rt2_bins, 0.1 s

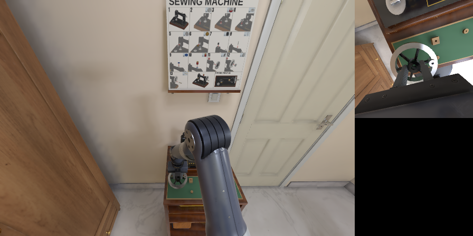R 457 152 115, 0 0 -100, 0 -100 0, 34. Base. Head 0 32. Camera 31 154 810, 85 0 -53, 0 -100 0

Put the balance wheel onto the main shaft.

0 128 128 131 129 128 129 254 128 128 128 128 128
